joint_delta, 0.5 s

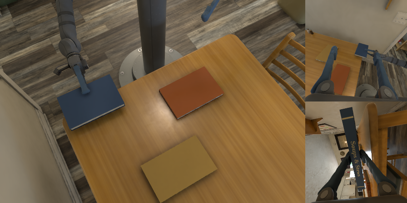R joints -33 24 11 105 -23 22 127, 442 -389 801, 99 16 -2, -2 0 -100, 24. L joints 51 43 -30 140 -127 78 -6, 428 26 1182, 40 -83 -40, -90 -43 0, 124. Camera 994 -210 1806, -40 7 -91, 24 97 -3

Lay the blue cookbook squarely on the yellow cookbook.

R631510379530532319536477 L500500500501500500500500
